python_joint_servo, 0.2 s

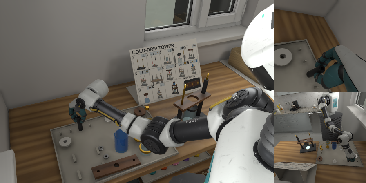R joints 39 13 61 11 -63 -2, 638 -357 70, 0 0 -100, 100 -9 0, 12, tips 15 33 123, 24 61 125, 6 61 125, -10 40 62, -21 39 56. Torso joints 372. Base. Camera 106 274 825, 30 -74 -60, -92 -40 4
arm.servo_j([0.682, 0.233, 1.067, 0.198, -1.092, -0.027])
arm.gripper.move(0.012)
arm.move_thumb(0.015, 0.033, 0.123)
arm.move_index(0.024, 0.061, 0.125)
arm.move_middle(0.006, 0.061, 0.125)
arm.move_ring(-0.010, 0.040, 0.062)
arm.move_little(-0.021, 0.039, 0.056)
torso.move(0.372)
base.move(0.000, 0.000, 0.000)

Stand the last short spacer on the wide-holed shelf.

arm.gripper.move(0.000)
arm.move_thumb(0.016, 0.041, 0.121)
arm.move_index(0.022, 0.055, 0.124)
arm.move_middle(0.006, 0.056, 0.124)
arm.move_ring(-0.010, 0.040, 0.059)
arm.move_little(-0.021, 0.040, 0.055)
base.move(0.000, 0.000, 0.001)
